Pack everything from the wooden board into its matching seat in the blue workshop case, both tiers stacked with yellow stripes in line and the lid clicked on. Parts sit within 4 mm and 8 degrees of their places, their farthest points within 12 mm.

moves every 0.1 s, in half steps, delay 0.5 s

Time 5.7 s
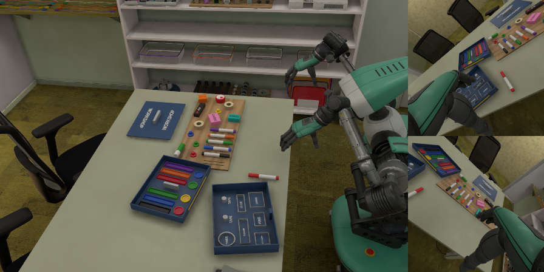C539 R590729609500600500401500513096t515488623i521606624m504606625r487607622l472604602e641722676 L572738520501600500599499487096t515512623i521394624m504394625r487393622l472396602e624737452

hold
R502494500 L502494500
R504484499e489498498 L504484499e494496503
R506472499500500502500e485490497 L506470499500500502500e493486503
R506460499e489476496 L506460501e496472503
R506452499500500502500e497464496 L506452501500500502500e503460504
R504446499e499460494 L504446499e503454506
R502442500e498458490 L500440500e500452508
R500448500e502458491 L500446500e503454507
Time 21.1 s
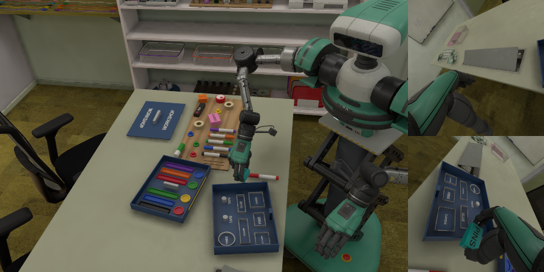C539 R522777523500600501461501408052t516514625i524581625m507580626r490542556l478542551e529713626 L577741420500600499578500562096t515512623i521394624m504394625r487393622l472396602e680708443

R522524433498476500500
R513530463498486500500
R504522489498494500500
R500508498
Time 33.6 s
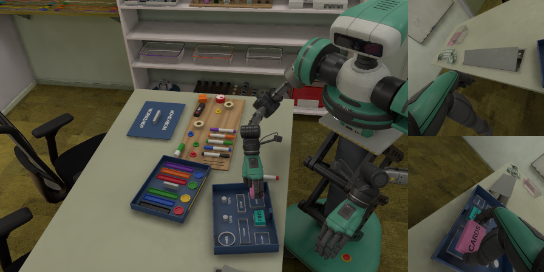C539 R533781511499600501502501400067t515505625i524586626m507586625r490543556l478542551e554756612 L577741420500600499578500562096t515512623i521394624m504394625r487393622l472396602e680708443

R502544502
R500544502
R502536502
R502526500t501511500i500495500m499494500
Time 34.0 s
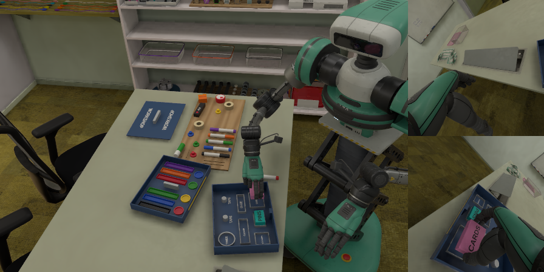C539 R533783511499600501502501400067t515505625i524586626m507586625r490543556l478542551e554756612 L578741420500600499578500562096t515512623i521394624m504394625r487393622l472396602e680708443

Rt500504500i500498500m500498500
Rt500499500i500501500m500501500
Rt500499500i500501500
Rt500498500i500502500m500502500
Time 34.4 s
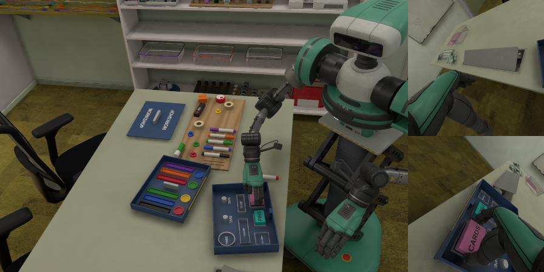C539 R533792511499600501502501400067t515505625i524586626m507586625r490543556l478542551e556758613 L577741420500600499578500562096t515512623i521394624m504394625r487393622l472396602e680708443

Rt500498500i500502500m500502500
Ri500502500
Ri500503500m500504500r500498502l500499502
Rt500501500i500503500r500499503l501498503
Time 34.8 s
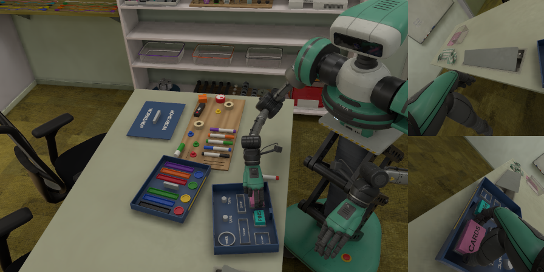C539 R533793511499600501502501400070t514503625i524587626m507587625r490543556l478542551e557758613 L577741420500600499578500562096t515512623i521394624m504394625r487393622l472396602e680708443

R500496500r500498506l501498505
R500478500r500500504l500500504
R498456502t501502500i500498500m500497500r500498507l500499505
R494430509t501504500i500496500m500495500
R487418525500502500500t500504500r500499503
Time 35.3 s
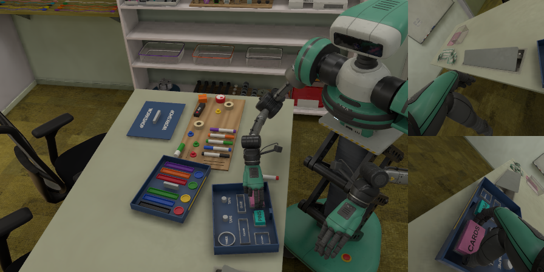C539 R533793511499600501502501400076t514501625i524591626m507592625r490542559l478540554e557758613 L578741420500600499578500562096t515512623i521394624m504394625r487393622l472396602e680708443

R472430554500504500500t500504500i500496500m500495500
R459458583500506500500t500504500i500496500e497478566
R452482599500506498500i500499500m500498500e508476582
R451494603500506498500t500501500i500499500m500499500e514470585
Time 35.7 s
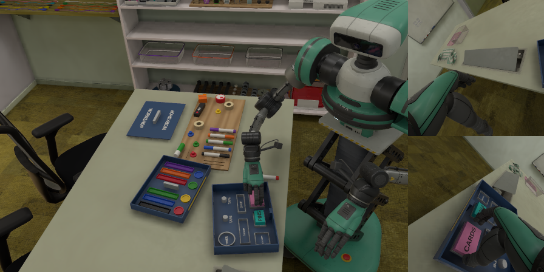C539 R533785512499600501502501400072t515503625i524590626m507590625r490540565l478539559e555756613 L578741420500600499578500562096t515512623i521394624m504394625r487393622l472396602e680708443

R449500604500506500500t500502500i500499500m500498500e518466584
R451502603502506500500t500508500i499496500m500495499r500500498l501501499e522464579
R451502605502506500500t500502500i500499500m500499500r500500501l501500500e526466568
R449498604502506500500t500499500m500502500r500500501e530470559
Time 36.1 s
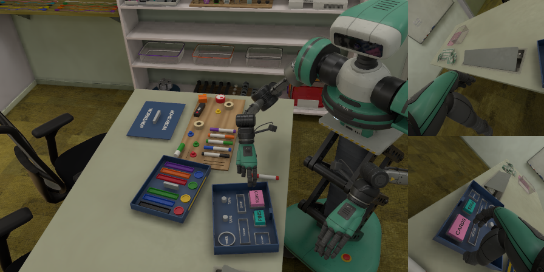C539 R525775527499600500498500400063t515508625i524586626m507585625r490540566l478539559e553752625 L577741420500600499578500562096t515512623i521394624m504394625r487393622l472396602e680708443

R449500604502506500500r500500501l500500501e532478549
R449502604502506500500
R451502605502506500500
R451500603500506500500
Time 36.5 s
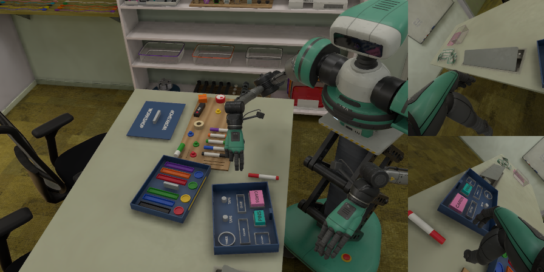C539 R514775551499600500493500400056t515512625i524584626m507582625r490540566l479539559e558744642 L578741420500600499578500562096t515512623i521394624m504394625r487393622l472396602e680708443

R451502603500506500500
R449502604502506500500
R449502606502506500500
R451500603502506500500
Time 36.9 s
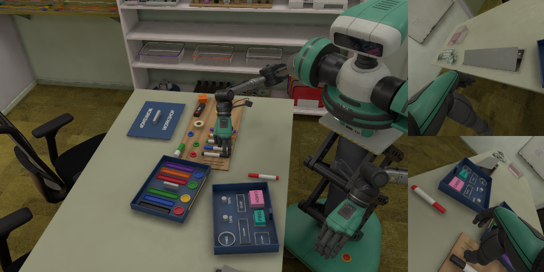C539 R504775572499600500489499401060t515510625i524584626m507585625r490540566l479539560e565741651 L578741420500600499578500562096t515512623i521394624m504394625r487393622l472396602e680708443

R451502603502506500500
R451500603502506502500
R451500603502506502500
R450502601502506500500
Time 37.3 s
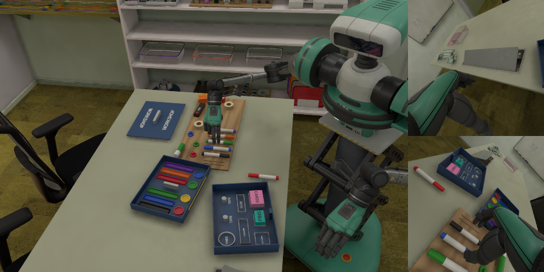C539 R494775591499600499485499401060t515510625i524584626m507585625r490540566l479539560e568740654 L578741420500600499578500562096t515512623i521394624m504394625r487393622l472396602e680708443

R452506599502506500500
R456510590502506500500
R469520563
R483526536502502500500
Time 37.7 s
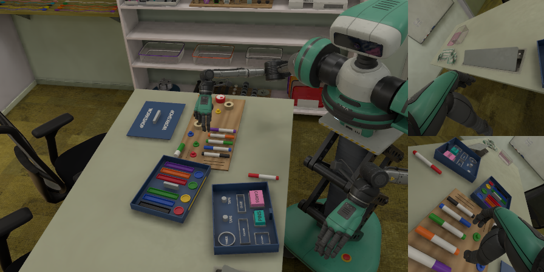C539 R484775613499600499481499402060t515510625i524584626m507585625r490540566l479539560e567737655 L578741420500600499578500562096t515512623i521394624m504394625r487393622l472396602e680708443

R492518514502502502500
R499506504
hold
hold
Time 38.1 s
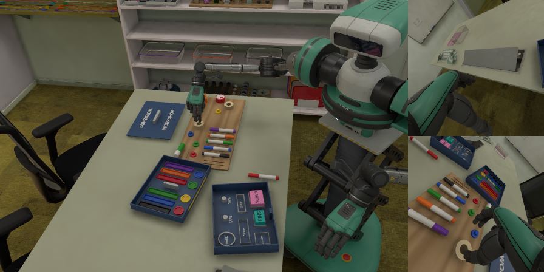C539 R476777630499600499478499403060t515509625i524584626m507585625r490540566l479539560e561733654 L577741420500600499578500562096t515512623i521394624m504394625r487393622l472396602e680708443

R500518498
R499538496
R500552498498500500500
R498554500t500503500i500498500m500497500
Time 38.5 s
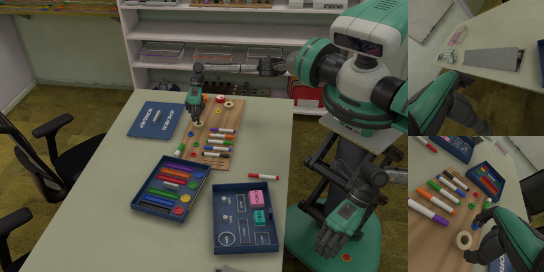C539 R475779632499600500477500403060t515509625i524584626m507585625r490540566l479539560e560733653 L578741420500600499578500562096t515512623i521394624m504394625r487393622l472396602e680708443

R500546500t500505500i500496500m500495500
R502532498i500496500m500495500
R500514500t500504500i500495500m500495500
R500504500t500504500i500495500m500495500
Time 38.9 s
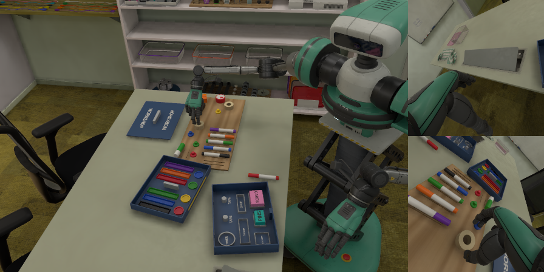C539 R474787632499600499477499403060t515510625i524584626m507585625r490540566l479539560e560735652 L577741420500600499578500562096t515512623i521394624m504394625r487393622l472396602e680708443

Rt500504500i500495500m500495500
Rt500504500i500494500m500495500
Rt500499500i500494500m499500500
Ri500494500m500501500
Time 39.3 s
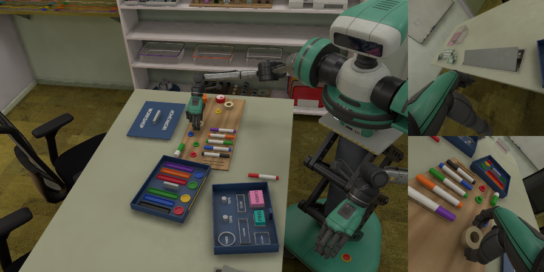C539 R474793632499600499477499403051t515514625i524580626m506579625r490540566l479539560e560737650 L577741420500600499578500562096t515512623i521394624m504394625r487393622l472396602e680708443

Rt500506499i499498499m500497499
Rt501514498i499497499m500494499r500500497l500500498
Rt501518497i499495499m500492498l501500497
Rr500500497
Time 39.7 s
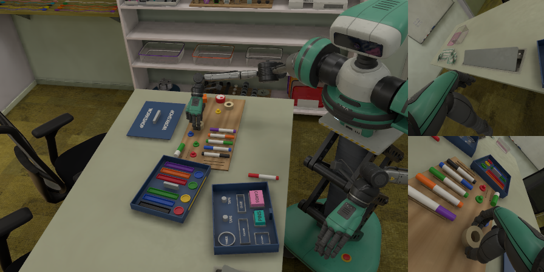C539 R474793632498600499477499403044t515516625i524574626m506575626r490540566l479539560e559737650 L578741420500600499578500562096t515512623i521394624m504394625r487393622l472396602e680708443

R500496500i499492498m500492498r500500497l501501497
R500482500r500500497
R500464498r500500497l500500498e503486514
R504438487r500500497l500500498
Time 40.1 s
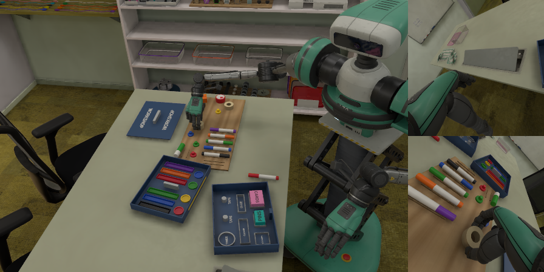C539 R474793632498600499477499403042t515518624i524574626m506575625r490540564l479539557e559737650 L577741420500600499578500562096t515512623i521394624m504394625r487393622l472396602e680708443

R506424470
R511436439r500501497l500501498
R517460409
R520482392
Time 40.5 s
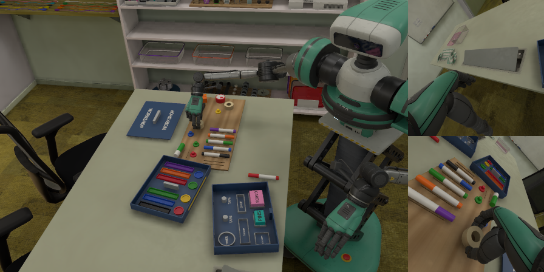C539 R474788632498600500477499403041t515518624i524573625m506574625r490540560l479540555e560736651 L577741420500600499578500562096t515512623i521394624m504394625r487393622l472396602e680708443

R521494388r500501499l500501498
R521498388e496508491
R521500388e490504490
R521498388r499501499
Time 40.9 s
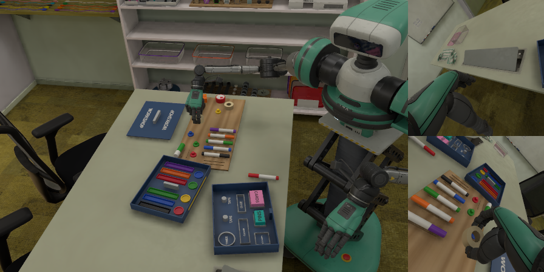C539 R477777620498600500477499403041t515518624i524573625m506574625r490541558l479541553e562735653 L578741420500600499578500562096t515512623i521394624m504394625r487393622l472396602e680708443

R521500388
R521498388
R521498388
R521498388
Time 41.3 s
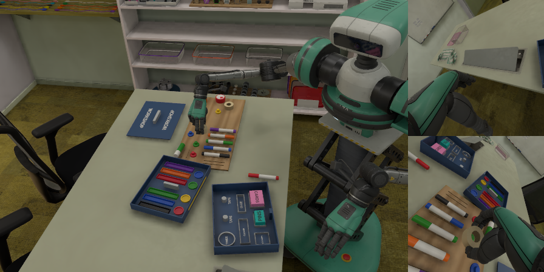C539 R481777597499600500477500403041t515518624i524573625m506574625r490541557l478542551e561737652 L577741420500600499578500562096t515512623i521394624m504394625r487393622l472396602e680708443

R521500386
R521500386
R521500388
R521500388
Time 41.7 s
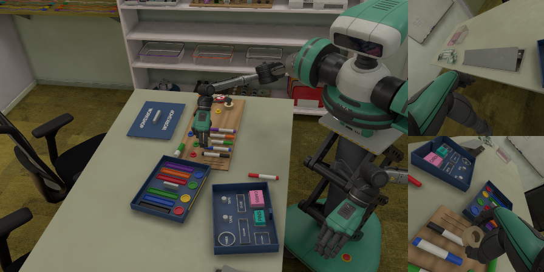C539 R485777574499600500477500403041t515518624i524573625m506574625r490542556l478542551e556738647 L577741420500600499578500562096t515512623i521394624m504394625r487393622l472396602e680708443

R521498386
R521498388
R523498388
R523500388
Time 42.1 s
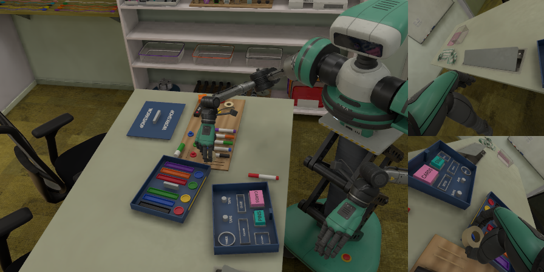C539 R490777548499600500476500403041t515518624i524573625m506574625r490542556l478542551e549742636 L577741420500600499578500562096t515512623i521394624m504394625r487393622l472396602e680708443

R523498388
R523500390
R521500390
R521506396
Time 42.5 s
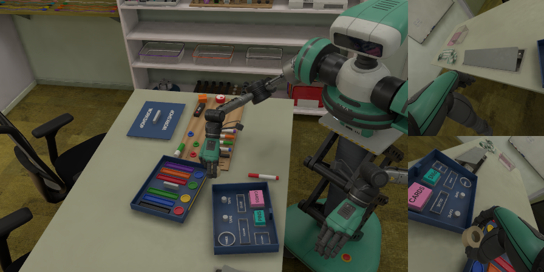C539 R494777527499600500476500403041t515518624i524573625m506574625r490542556l478542551e545746619 L577741420500600499578500562096t515512623i521394624m504394625r487393622l472396602e680708443

R518514405
R514526434
R508532466
R502522489
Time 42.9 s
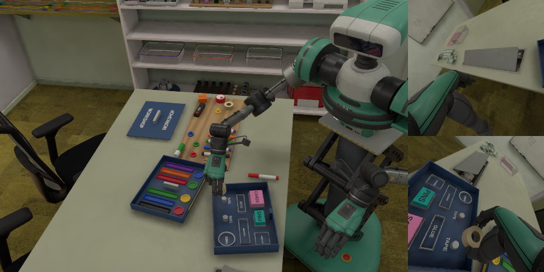C539 R499777501499600500476500403041t515518624i524573625m506574625r490542556l478542551e543748599 L577741420500600499578500562096t515512623i521394624m504394625r487393622l472396602e680708443

hold
R500500502
hold
R500500500
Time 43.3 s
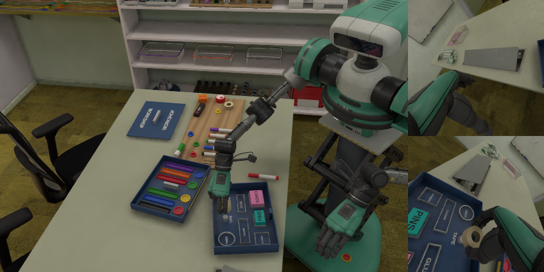C539 R501782489499600500476500403041t515518624i524573625m506574625r490542556l478542551e544747587 L578741420500600499578500562096t515512623i521394624m504394625r487393622l472396602e680708443

hold
R500508500
R500522500
R500534502
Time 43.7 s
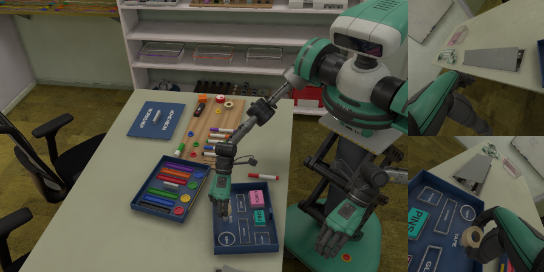C539 R501783489499600500476499403041t515518624i524573625m506574625r490542556l478542551e544747587 L578741420500600499578500562096t515512623i521394624m504394625r487393622l472396602e680708443

R500534502
R500530500
R500526500i500493499r500501500
R500522500
R500520502
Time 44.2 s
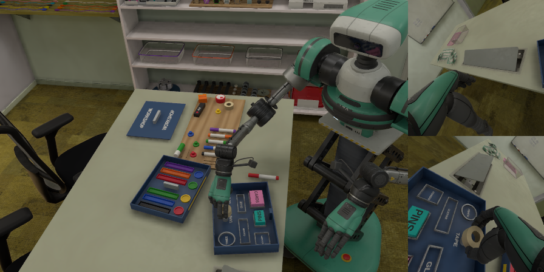C539 R501787489499600500476500403041t515518624i524573625m506574625r490542556l478542551e545748587 L578741420500600499578500562096t515512623i521394624m504394625r487393622l472396602e680708443

R500514500t500508499i499497500m500496499
Rt500499500i499500500m500499500r500499500
R500498500i500501500m500501500
Rt500499500i500502500m500502500
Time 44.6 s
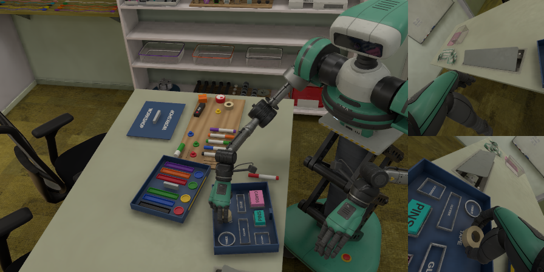C539 R501792489499600500476500403041t515518624i524573625m506574625r490543556l478542551e546749586 L578741420500600499578500562096t515512623i521394624m504394625r487393622l472396602e680708443

Rt500499500i500502500m500503500
Rt500498500i500503500m500503500
Rt500496500i500505500m500504500r500500503l500499503
Rt500497500r500499504
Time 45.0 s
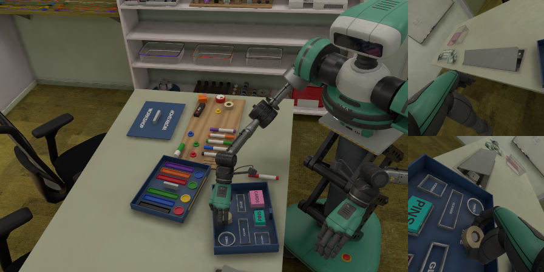C539 R501794489499600500476499403044t515516624i524574625m506575625r490542556l478542551e547750586 L577741420500600499578500562096t515512623i521394624m504394625r487393622l472396602e680708443

Rt500499500r500499507l501498506
R500488500l500499503
R500468500i500501500r500499504
R499440506500502500500t500495500i500505500m500505500r500500502l500500502
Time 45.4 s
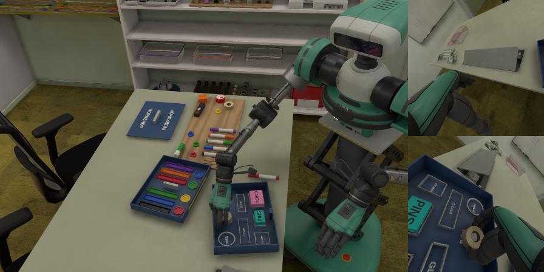C539 R501794489499600500476499403050t515514624i524578625m506579625r490542557l478541551e547750586 L578741420500600499578500562096t515512623i521394624m504394625r487393622l472396602e680708443

R499418516500504500500i500506500m500506500r500500502
R500418543500506498500r500500502
R501442579500506498500t500498500l501500502
R500470606502508498500
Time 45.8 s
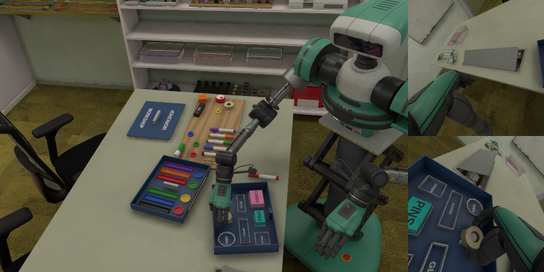C539 R501791489499600500476499403053t515513624i524580625m506581625r490540564l478540556e546749586 L577741420500600499578500562096t515512623i521394624m504394625r487393622l472396602e680708443

R498488616502508500500
R501498618502508500500
R501502618500508500500
R501502618500508498500
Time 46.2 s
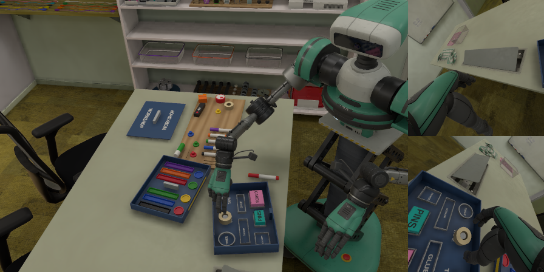C539 R501776498499600499472499404064t515508624i524586625m507587625r490540566l478539558e544748595 L578741420500600499578500562096t515512623i521394624m504394625r487393622l472396602e680708443

R499500620502510498500
R499500620502510498500
R499502620502508498500e542468600
R501502618502508500500e551468592
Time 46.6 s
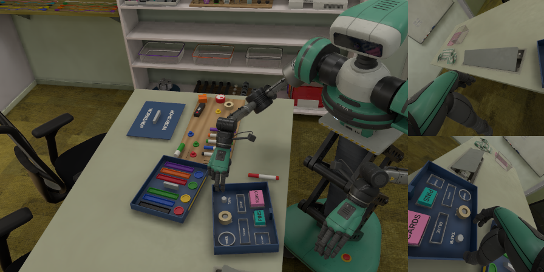C539 R501775522498600499467499406064t515507624i524586625m507587625r490540566l479539559e546749617 L577741420500600499578500562096t515512623i521394624m504394625r487393622l472396602e680708443

R501502618502508500500e559470582
R499500620502508500500e569478570
R499502620500510498500e578492554
R499502620500510498500e581504541
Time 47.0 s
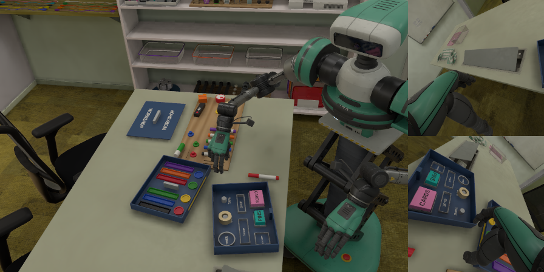C539 R501775546499600499461499408064t515507624i524586625m506587625r490540566l479539559e554743639 L577741420500600499578500562096t515512623i521394624m504394625r487393622l472396602e680708443

R499502620502510500500
R499502620502508500500
R499502622502508500500
R499502622502510500500
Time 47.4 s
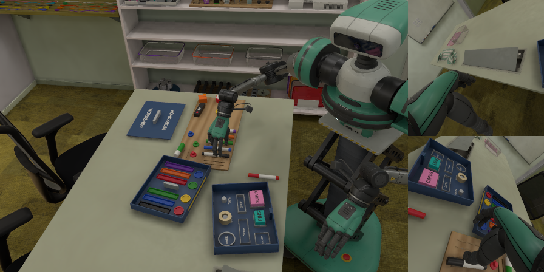C539 R502775573499600499455498411064t515507624i524586625m507587625r490540566l479539559e568739654 L578741420500600499578500562096t515512623i521394624m504394625r487393622l472396602e680708443

R501502622502510500500
R501502622502510500500
R501502622502510498500
R501502620502508498500
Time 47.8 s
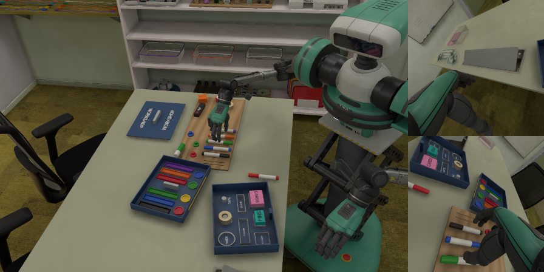C539 R502775594499600499450498413064t515507624i524586625m507587625r490540566l479539559e584741658 L577741420500600499578500562096t515512623i521394624m504394625r487393622l472396602e680708443

R501500618502508500500
R501500618502508500500
R501500618502510500500
R501500618502510500500
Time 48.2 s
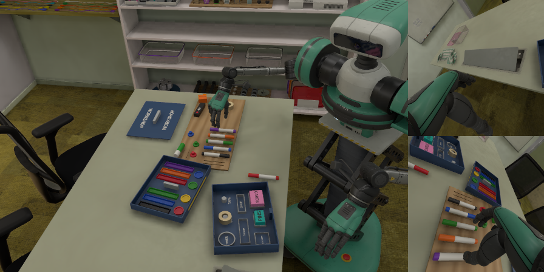C539 R502775618499600499444499417064t515507624i524586625m506587625r490540566l479539559e594741660 L578741420500600499578500562096t515512623i521394624m504394625r487393622l472396602e680708443

R500500616500508500500
R500500616502508500500
R500500616502508500500
R502500614502510500500
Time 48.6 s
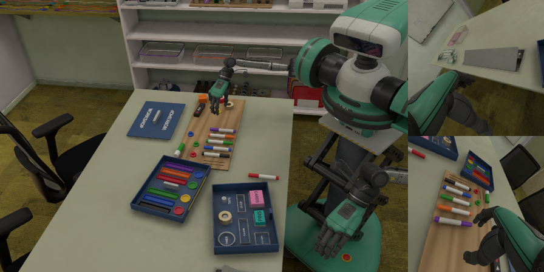C539 R502775643499600500440499420064t515507624i524586625m507587625r490540566l479539559e597740661 L578741420500600499578500562096t515512623i521394624m504394625r487393622l472396602e680708443

R501502610502508500500
R502510591502506500500
R500520561502504500500
R500520531
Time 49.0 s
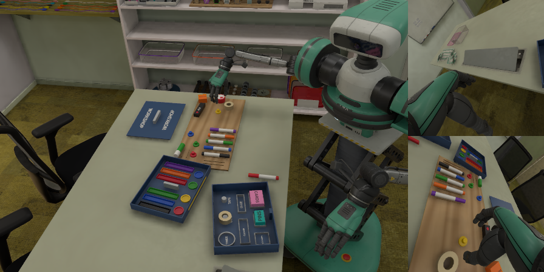C539 R502775667499600499435499424064t515507624i524586625m506587625r490540566l479539559e595737662 L578741420500600499578500562096t515512623i521394624m504394625r487393622l472396602e680708443

R500510510502502500500
R500502502
hold
hold
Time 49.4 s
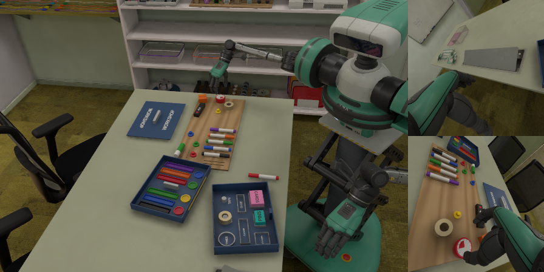C539 R502778686499600499431499427064t515507624i524586625m506587625r490540566l479539559e589733664 L578741420500600499578500562096t515512623i521394624m504394625r487393622l472396602e680708443

R498518500e500498500
R498538500
R500552500500498500500
R500556500t500503500i500497500m500497500
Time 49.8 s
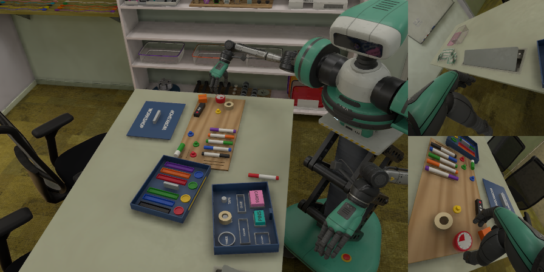C539 R502778687499600500431499428064t515507624i524586625m506587625r490540566l479539559e588733664 L578741420500600499578500562096t515512623i521394624m504394625r487393622l472396602e680708443

R500546500t500505500i500495500m500495500
R500530500t500505500i500495500m500495500
R500514500t500505500i500495500m500495500
Rt500504500i500495500m500495500
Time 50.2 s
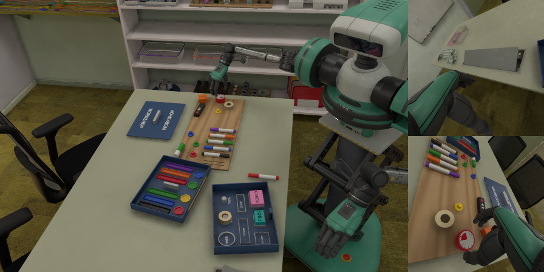C539 R502785687499600500431499428064t515507624i524586625m506587625r490540566l479539559e587734663 L578741420500600499578500562096t515512623i521394624m504394625r487393622l472396602e680708443

Rt500504500i500495500m500495500
Rt500504500i500495500m500495500
Rt500499500i500495500m500495500
Rt500502500i500499500m500499500
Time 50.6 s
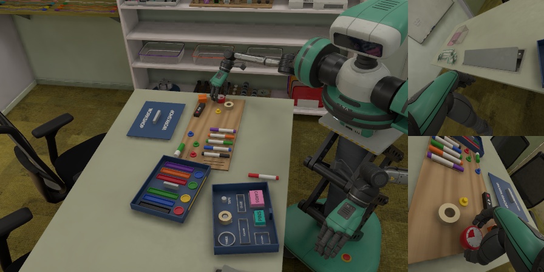C539 R502792687499600500431499427052t515513624i524580625m506580625r490540566l479539559e586736662 L578741420500600499578500562096t515512623i521394624m504394625r487393622l472396602e680708443

Rt500509499i499498499m500498499r500500498l500500499
Rt501516498i499496499m500496498r500500497l500500497
Rt501516498i499494499m500494498
Rt501515498i499492499m500492498r500500497l501500497
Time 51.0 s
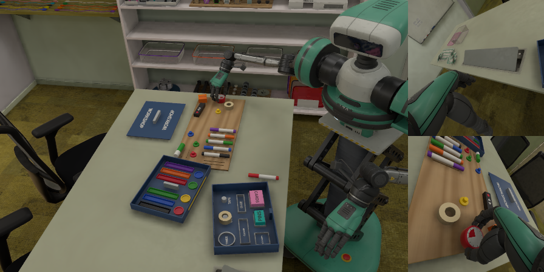C539 R502792687499600500431499427047t515514625i524576626m506576626r490540566l479539559e586736662 L578741420500600499578500562096t515512623i521394624m504394625r487393622l472396602e680708443

R500496500m500491498r500500497
R500482500l501501498
R500460498r500500497l500500498
R499436484500498500500
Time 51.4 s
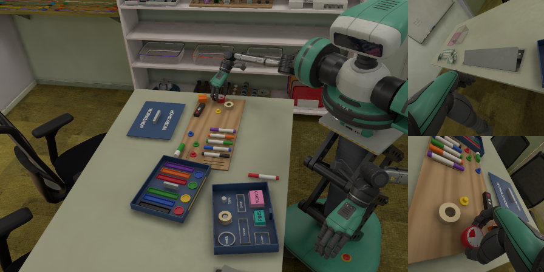C539 R502792687499600500431499427045t515516624i524576625m506577625r490540564l479540557e586736662 L578741420500600499578500562096t515512623i521394624m504394625r487393622l472396602e680708443

R499422465r500501497l500500498
R499436433500498500500
R500460404500496500500e538510497
R500484386m499492498r500501498l500501499e537516493
